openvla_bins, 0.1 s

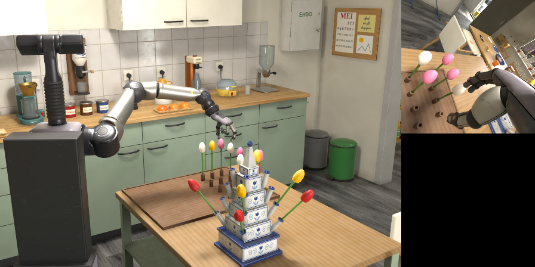R 108 17 1972, 5 95 29, 87 10 -48, 50, tips 13 8 105, 20 70 105, 5 71 105, -8 34 55. Base. Camera 833, -1 -96 -28

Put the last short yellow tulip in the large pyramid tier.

121 129 148 131 122 126 158 128 128 128 128 128 128 128 128 128 128 128 128 128 128 128
